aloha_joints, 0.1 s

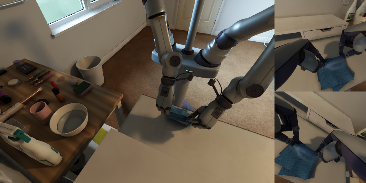R joints -29 53 111 -109 24 126, 536 91 801, -9 11 -99, 99 9 -8, 0, tips 17 42 136, 23 56 137, 5 33 81, -11 28 71. L joints 12 37 106 77 14 -74, 526 193 799, -2 -55 -84, -99 -8 8, 0, tips 14 -37 137, 22 -52 137, 5 -32 79, -11 -28 70. Camera 924 191 1358, -56 -40 -73, -54 84 -5
[0.214, 0.645, 1.847, 1.349, 0.251, -1.297, 0.00, 0.014, -0.037, 0.137, 0.022, -0.052, 0.137, 0.005, -0.032, 0.079, -0.011, -0.028, 0.070, -0.498, 0.917, 1.934, -1.902, 0.418, 2.195, 0.00, 0.017, 0.042, 0.136, 0.023, 0.056, 0.137, 0.005, 0.033, 0.081, -0.011, 0.028, 0.071]

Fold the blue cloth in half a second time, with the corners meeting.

[0.231, 0.718, 1.760, 1.402, 0.268, -1.372, 0.00, 0.020, -0.068, 0.124, 0.021, -0.023, 0.119, 0.005, -0.032, 0.080, -0.011, -0.028, 0.071, -0.460, 0.981, 1.854, -1.985, 0.413, 2.234, 0.00, 0.020, 0.071, 0.123, 0.021, 0.030, 0.122, 0.005, 0.032, 0.079, -0.011, 0.028, 0.071]
